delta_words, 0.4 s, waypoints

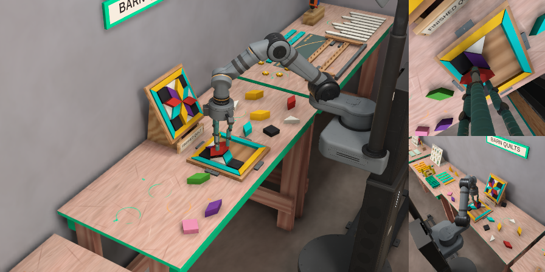R 65 1289 1882, 0 100 0, 41 0 91, 44. Base. Camera 1377, 0 55 83, 100 0 0

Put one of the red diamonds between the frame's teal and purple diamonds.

R down 10 away 1 close 5
